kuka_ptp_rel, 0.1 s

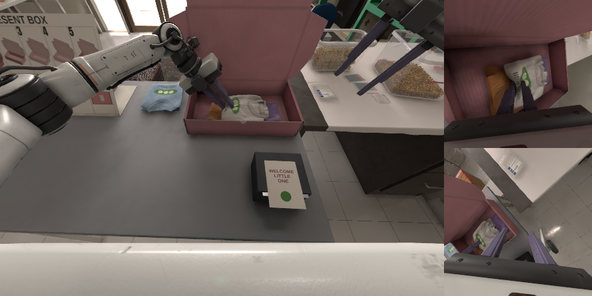R joints 100 60 -73 94 -82 101 -90, 496 -314 1003, 19 14 -97, -77 -59 -24, 60. L joints 81 18 -80 60 -73 67 33, 592 -20 844, 3 -59 -80, -7 -80 59, 18. Torso joints 263. Base. Head 0 55. Camera 142 0 1221, 57 0 -82, 0 -100 0

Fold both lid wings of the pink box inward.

; hold
